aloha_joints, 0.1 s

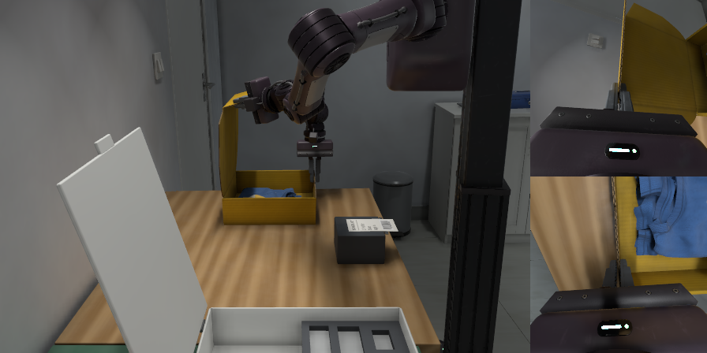R joints 77 44 -118 109 -53 -18 48, 356 -161 71, -1 7 -100, 98 21 1, 6. L joints 77 60 -120 126 36 -27 -18, 523 62 344, 82 -55 -16, -22 -5 -97, 3. Torso joints 842. Base. Camera 97 1368 554, 25 -92 -29, -97 -26 -3
[1.350, 1.039, -2.095, 2.192, 0.631, -0.473, -0.310, 0.02, 1.349, 0.763, -2.063, 1.905, -0.933, -0.315, 0.845, 0.06, 0.842, 0.000, 0.000, 0.000]

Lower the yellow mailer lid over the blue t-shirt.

[1.285, 0.998, -2.115, 2.146, 0.783, -0.419, -0.461, 0.04, 1.349, 0.761, -2.063, 1.903, -0.938, -0.312, 0.847, 0.07, 0.842, 0.000, 0.000, 0.000]
